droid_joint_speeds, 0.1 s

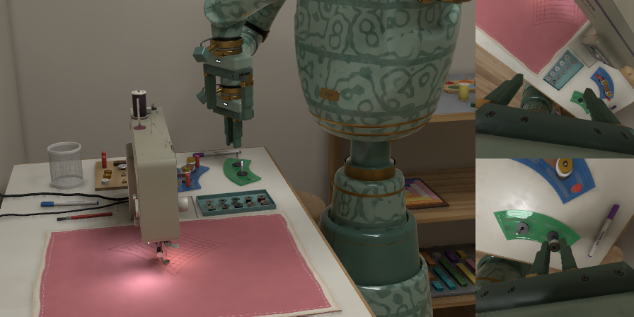R joints -22 49 -18 134 64 -107 75, 201 -292 72, 0 -1 -100, 2 -100 1, 19. L joints 107 0 -116 90 -97 76 -117, 409 -43 252, 0 0 -100, 0 -100 0, 110. Torso joints 400. Base. Camera 1397 1222 696, -59 -74 -33, -78 63 -2

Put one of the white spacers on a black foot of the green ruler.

[-0.03, -0.04, -0.04, -0.07, -0.12, 0.11, -0.08, 0.86, 0.00, 0.00, 0.00, 0.01, 0.00, 0.00, 0.00, 0.00, 0.000, 0.000, 0.000, 0.00]
